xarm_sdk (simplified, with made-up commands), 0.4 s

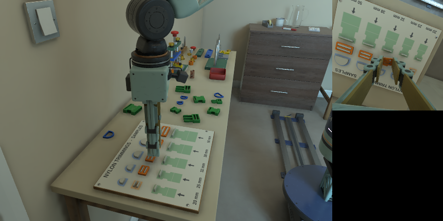R 792 623 70, -1 -1 -100, -21 98 -1, 28. Camera 605 1148 484, 24 -84 -48, -96 -28 1
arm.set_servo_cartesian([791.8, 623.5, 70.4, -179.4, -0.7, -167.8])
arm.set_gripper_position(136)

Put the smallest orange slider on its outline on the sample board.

arm.set_servo_cartesian([804.3, 708.5, 60.0, -180.3, 0.1, -179.0])
arm.set_gripper_position(108)
